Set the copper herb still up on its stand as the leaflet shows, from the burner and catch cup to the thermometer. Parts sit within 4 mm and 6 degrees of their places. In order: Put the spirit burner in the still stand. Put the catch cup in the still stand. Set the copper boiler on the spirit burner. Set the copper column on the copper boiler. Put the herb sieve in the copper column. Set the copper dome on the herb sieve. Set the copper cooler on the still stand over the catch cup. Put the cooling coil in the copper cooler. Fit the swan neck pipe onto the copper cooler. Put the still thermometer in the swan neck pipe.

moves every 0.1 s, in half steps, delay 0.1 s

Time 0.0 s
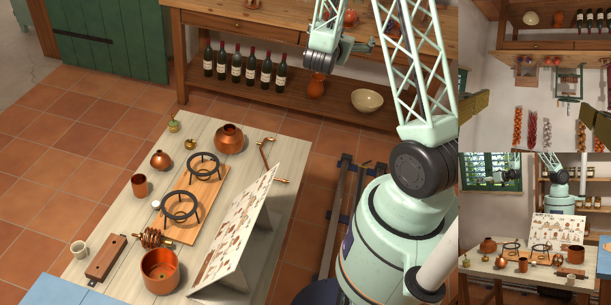C544 R612674587545519587412492547176e579540504

hold
R490508499498502502500
R472522496496504506487
R448540494491510513500
R429556490488518521487
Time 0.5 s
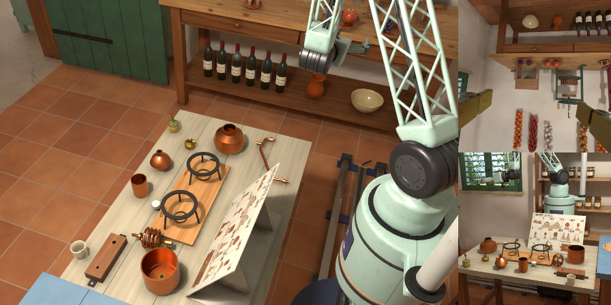C544 R608677586546523586413491549163e576540504

R415564489488526527500
R409564488489532531491
R407562486491534537500
R407562486492536542490
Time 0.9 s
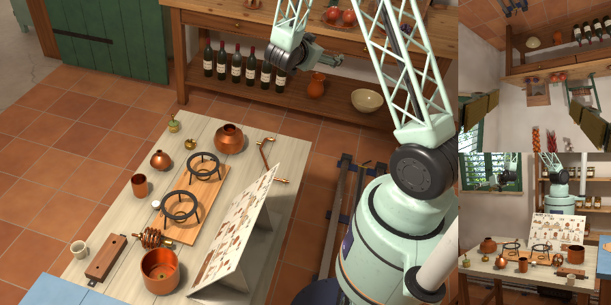C544 R590690584557537574429478566146e562544499

R409562486494538542500
R409564488494538542491
R409564486494538542500
R411564486494536542491
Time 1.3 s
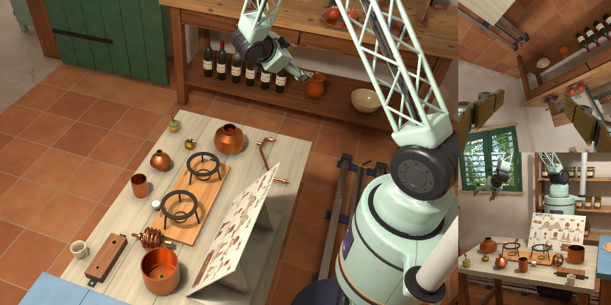C544 R570704580563555555459463583128e551549498

R413564487493534540500
R413566487493534538490
R413564489493532536500
R413566489493528536491
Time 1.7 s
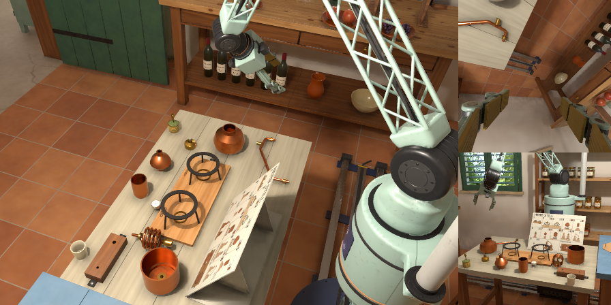C544 R551718577559572536494459591110e544555500

R415564487493526534500
R413564487491524533491
R411562488491524531500
R413560489493522532490
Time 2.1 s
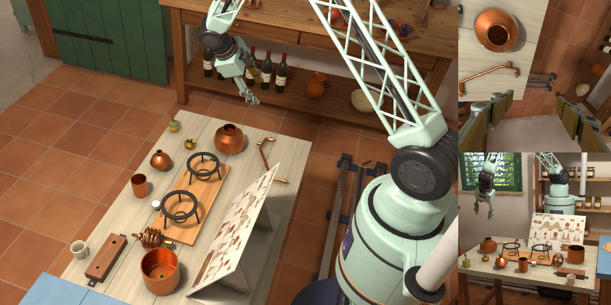C544 R531732574548585522521464591093e539563505

R411562488493522532500
R413562487491520529491
R411560488493518530500
R413560489494518528491
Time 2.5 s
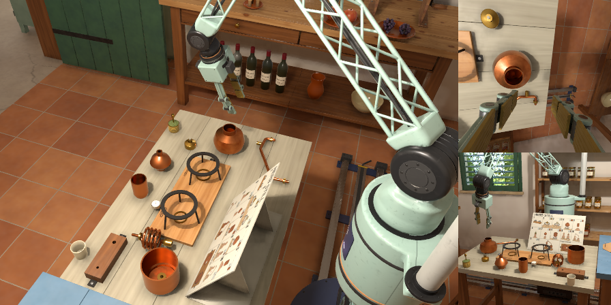C544 R511745571535593511541474587075e533572509

R413560487494518528500
R413564487494518528490
R413562485496516528500
R413562487496516528487
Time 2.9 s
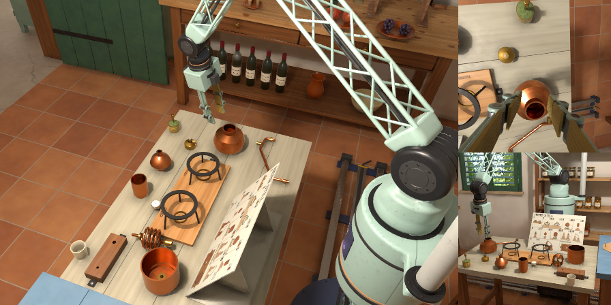C544 R491758567520598504557485581057e527582512

R417564485496514526500
R421564485498512524500
R435558484498510520500
R453546488499508516500
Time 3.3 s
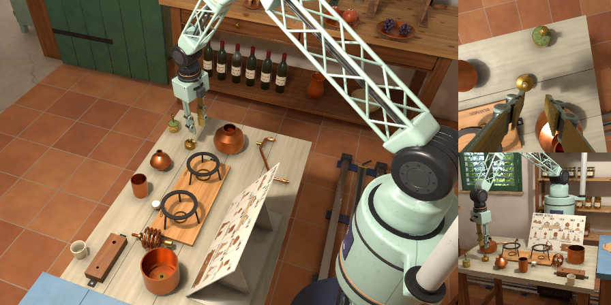C544 R473771564507600501566495575044e521592514

R475532492499504512500
R492522495
R502514500
R504506502500500504500
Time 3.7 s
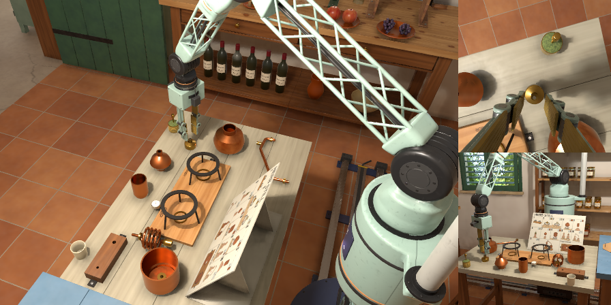C544 R467778562501600500568499573044e517598514

hold
hold
R502502498
R500514498
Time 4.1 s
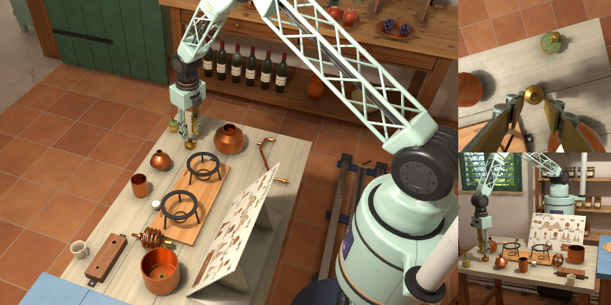C544 R468778562500600500568500573044e518598515

R500528498
R498534498
R500530500
R500520500
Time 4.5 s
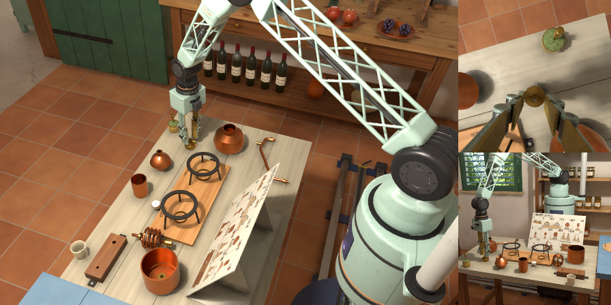C544 R468784562500600500568500573044e517602516

hold
hold
R500498500500500500463
hold
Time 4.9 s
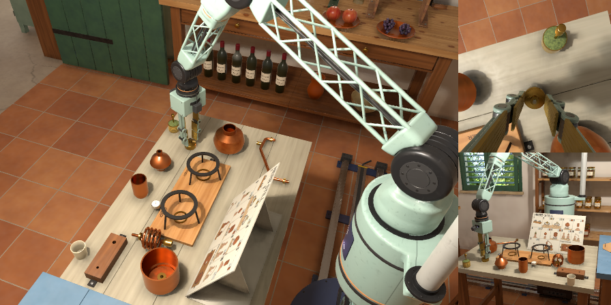C544 R468786562500600500568500573045e516603517

hold
hold
hold
hold
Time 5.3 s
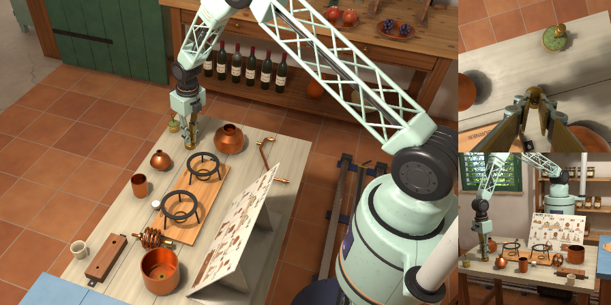C544 R468786562500600500568500573017e516603517

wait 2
R500492500
R500478500
R500454500
R502434496
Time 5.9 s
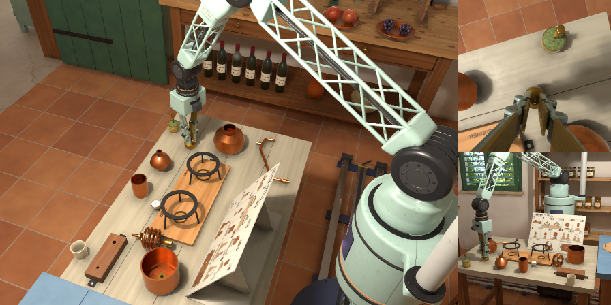C544 R468784562500600500568500573017e517602516

R510424475500498498500
R516422449500496498500
R525436424498496498500
R532450408496494498500
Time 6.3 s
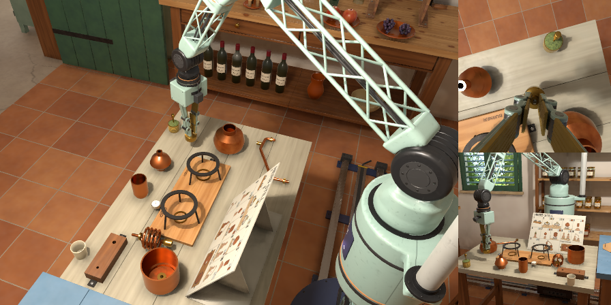C544 R470769557499600501567500574017e521588510

R537464401496492498500
R535470399496492496500
R535476399496492496500
R535482401494492496500
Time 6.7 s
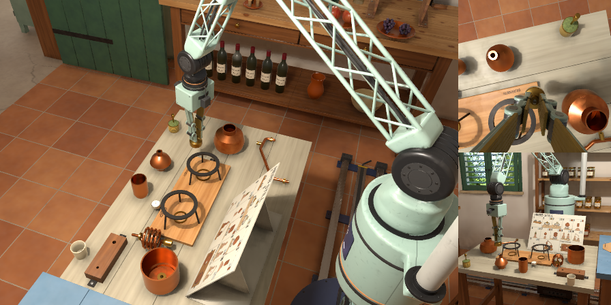C544 R477760536498600502564500577017e523572498

R531494414496492498500
R524508432496492498500
R515522461
R505530486
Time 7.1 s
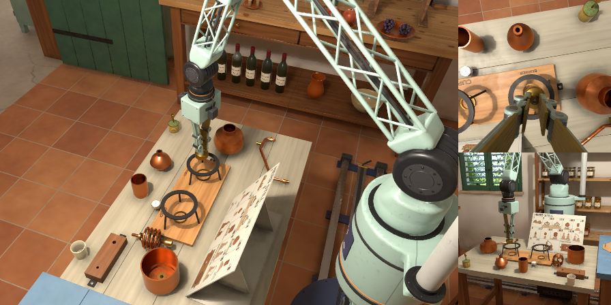C544 R483758518499600502559499581017e522565489

R500542500496500498500
R498552502
R500560502
R500560500
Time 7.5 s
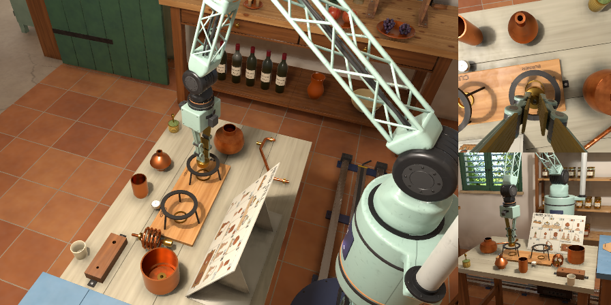C544 R484767516501600499559500581017e518572492

R500552500
R500540500
R500522500
R500506500
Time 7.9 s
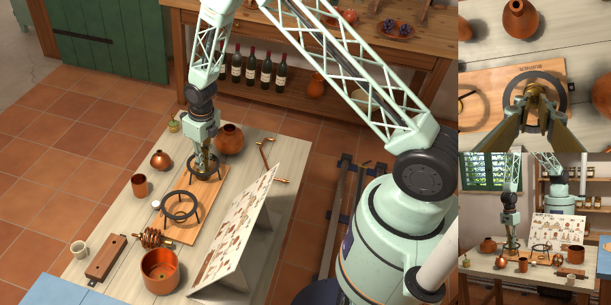C544 R484778516501600499559500581017e513581495

hold
hold
hold
R500502500
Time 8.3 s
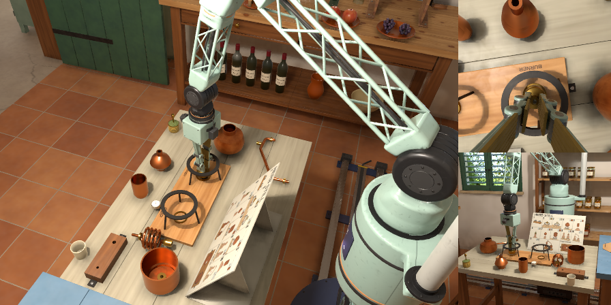C544 R484779517501600500559500581017e513582495

R500506500
R500508500
R500506500
R500506500
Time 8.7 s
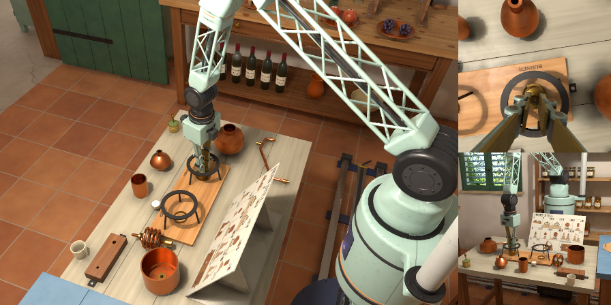C544 R484780517501600500559500581017e512583496

R500506500
R500506500
R500504500500500502510
R500502500
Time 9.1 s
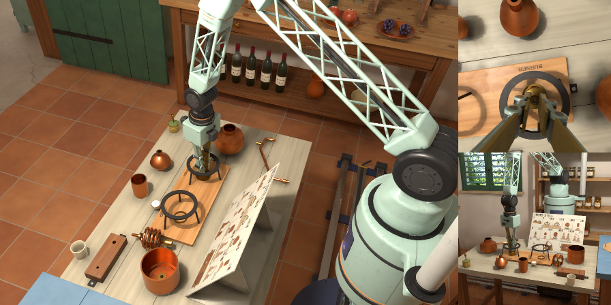C544 R484782517501600500559500581017e512584496

hold
hold
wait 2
R500480500
R500460500
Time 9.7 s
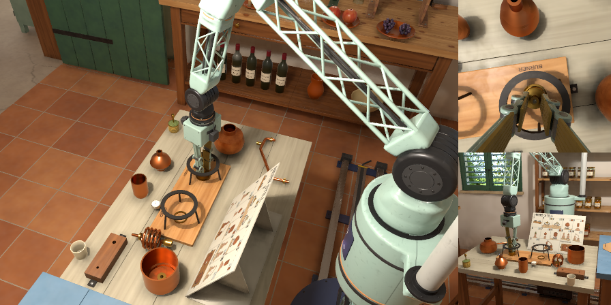C544 R484782517500600500559500581027e512584497

R502448498
R500450498500500498500
R500456500
R494462496500500498508
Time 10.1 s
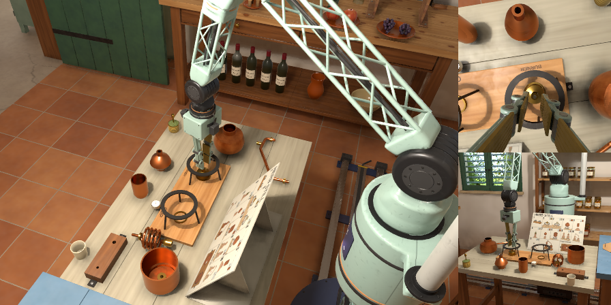C544 R484772516500600500559500581027e516576493

R470470473500494500500
R442474447500488500500
R426480431500484498500
R422488429500484498506
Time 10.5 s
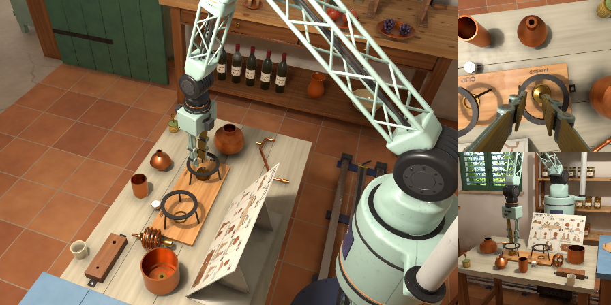C544 R478765511499600500555500583035e515571486

R418494429498484500500
R418496427498484502500
R420496427498484502500
R420494427498484502507
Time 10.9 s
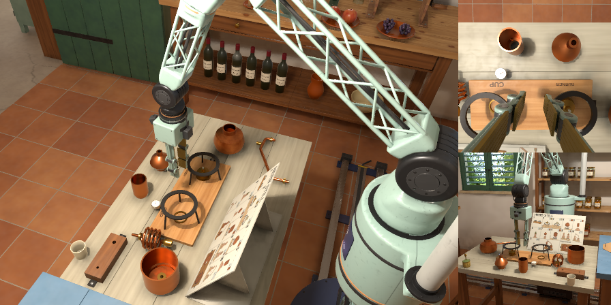C544 R461763496501600501545499589041e506572472

R420494427498484502500
R420496427498486504500
R420496427498486504500
R420496429498486504506
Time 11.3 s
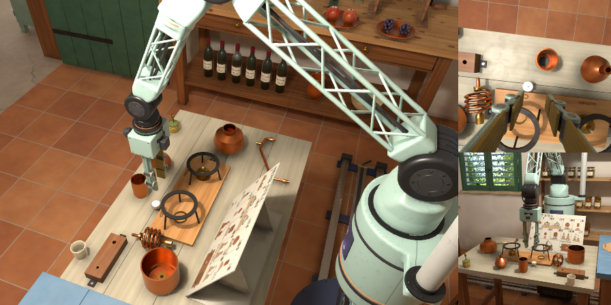C544 R444762480501600501534499594048e499575459

R418496429498486502500
R420496429498488502500
R420496427498488504500
R420496427500488504507
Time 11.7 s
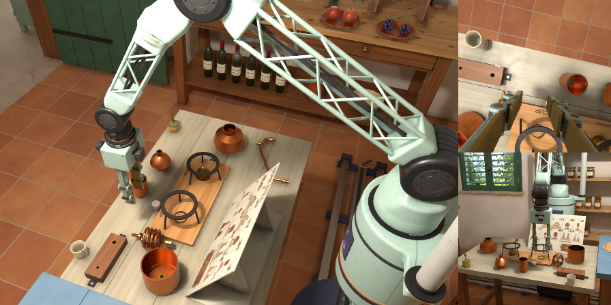C544 R426761464502600500524499597054e492580447

R420496427500488504500
R420498427498488504500
R420498429498490504500
R420500429498490504509
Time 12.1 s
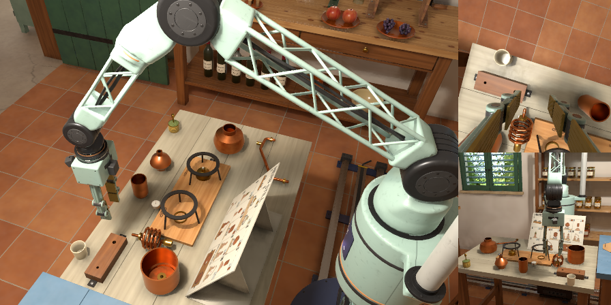C544 R409760448502600501516499599061e485587436

R418510429500490504500
R422518431500490504500
R437542442498492504500
R455564460498494504500
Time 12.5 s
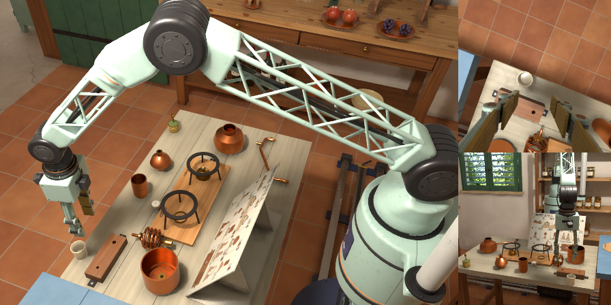C544 R392761433502600501508499600070e478598426

R475568482
R491558493
R500538500
R502528502
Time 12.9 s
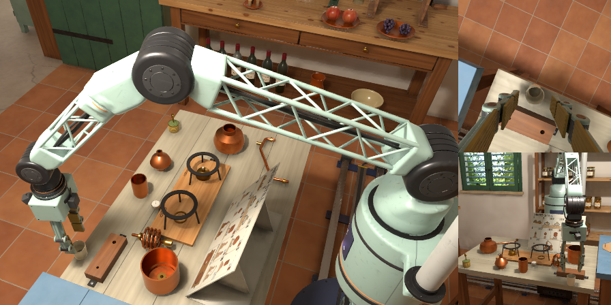C544 R386774427502600500506500600070e473611422

hold
R500502502
hold
hold
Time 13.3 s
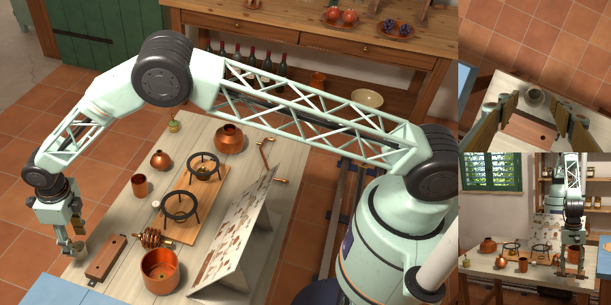C544 R386777428500600500506500600070e472612423

R500510500
R500520500
R500526500
R500520498
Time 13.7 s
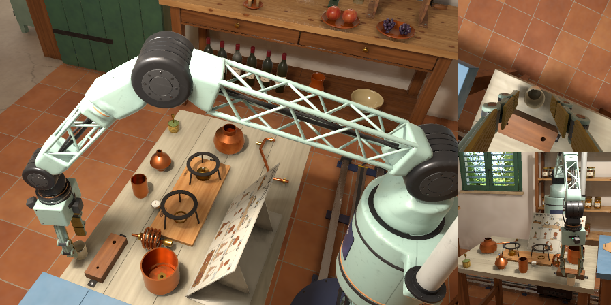C544 R386779428500600500506500600070e472614423

R500510498
R500504500
hold
R500500500500500500465
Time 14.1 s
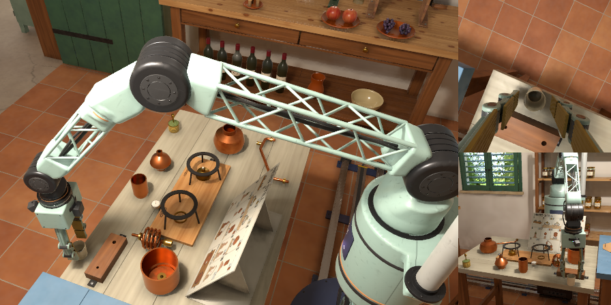C544 R386782428500600500506500600070e471616423

hold
hold
hold
hold
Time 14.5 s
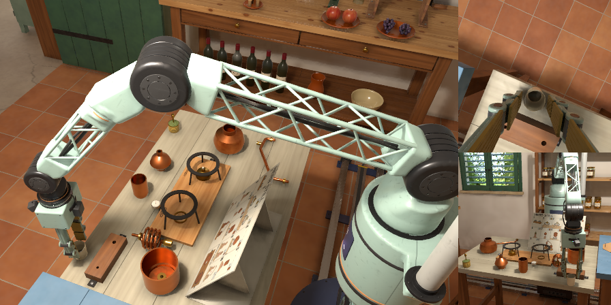C544 R386782428500600500506500600049e471616423

hold
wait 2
R500492500
R500478500
R502452500
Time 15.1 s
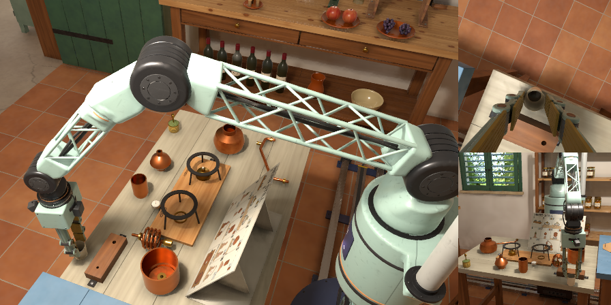C544 R386781428500600500506500600046e471615423

R508430503
R533420515500502498500
R562428529500504498500
R585446541498506498500
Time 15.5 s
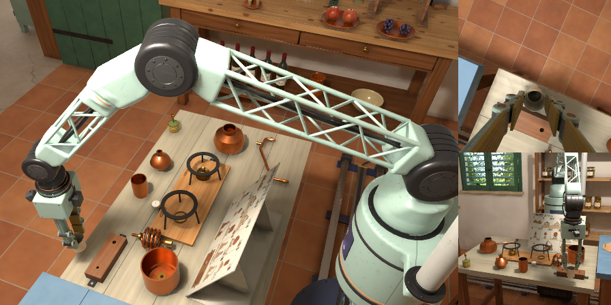C544 R389768429499600500506500600046e476603423

R596460546498506496500
R602472549501508494500
R602478547501508494500
R602480547501508494500
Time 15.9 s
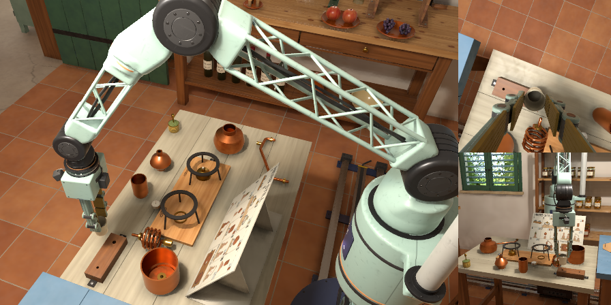C544 R408759438497600500511500599046e486584430

R602482549501508494500
R604482549501510494500
R604484549501510494500
R602484549501510494500
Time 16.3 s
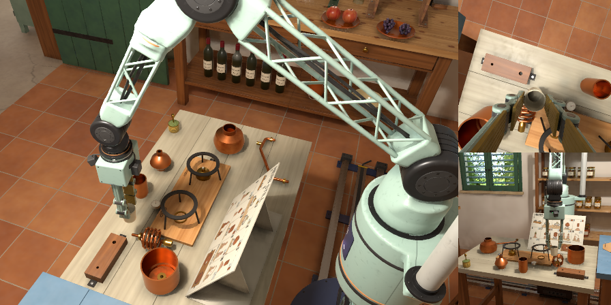C544 R430755448497600500517500599046e496571437

R602484549501510494500
R604486549501512494500
R600492547501512494500
R581506537501510494500
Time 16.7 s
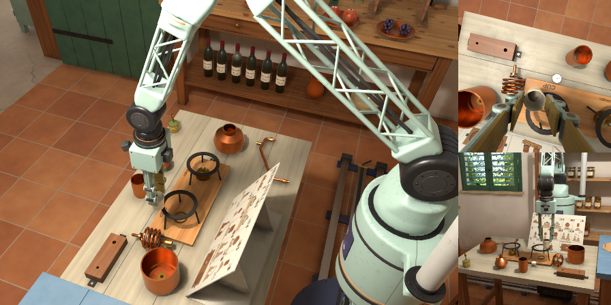C544 R452751458498600500525501597046e505561445

R560518529501506494500
R533528515500504496500
R510534505
R498544500
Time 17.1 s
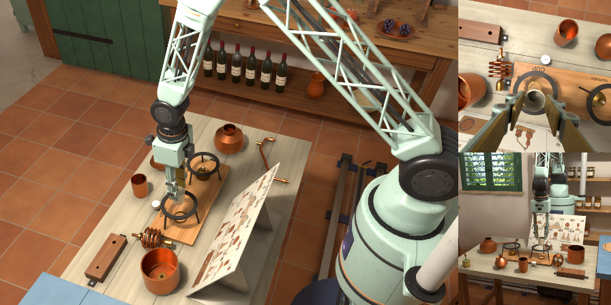C544 R466754465499600499530501595046e508560452

R498558500
R500564500
R500564500
R500554500
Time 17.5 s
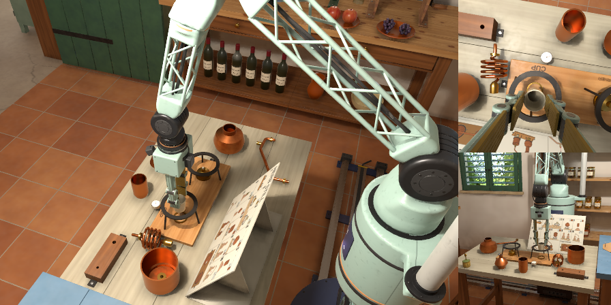C544 R465766465501600500530500595046e501569453

R500544500
R502524500
hold
hold
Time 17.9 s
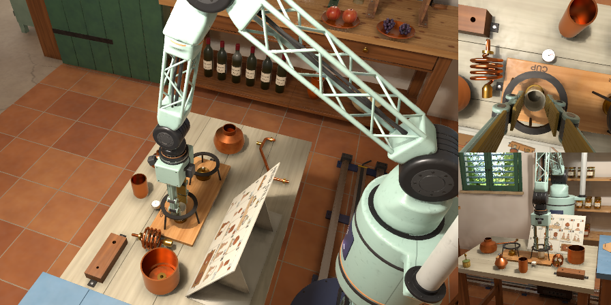C544 R465775465500600500530500595046e496577455

hold
hold
R500502500
R500506500
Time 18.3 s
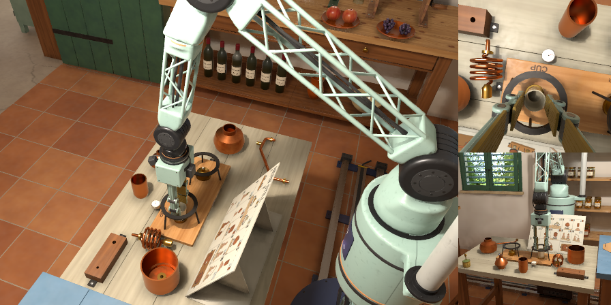C544 R466775465500600500530500595046e496577455

R500510500
R500510500
R500508500
R500506500500500500510
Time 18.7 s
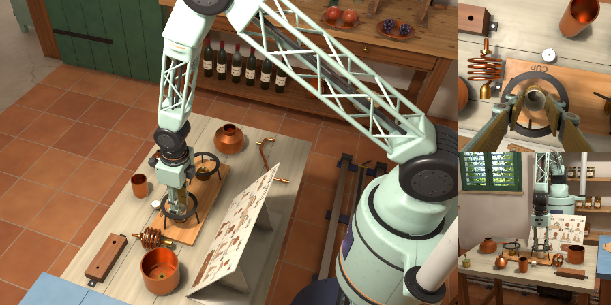C544 R465777465500600500530500595046e495578455

R500504500500500502508
hold
hold
hold
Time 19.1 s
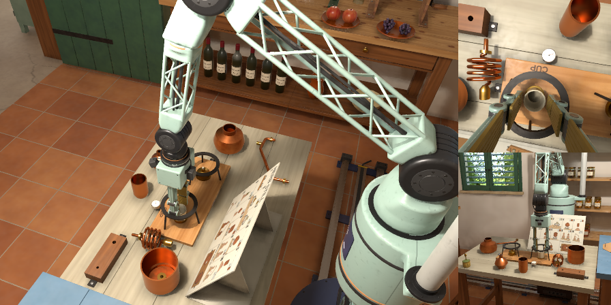C544 R465778465499600500530500595054e495579456

hold
R502480500
R502460500
R500452500
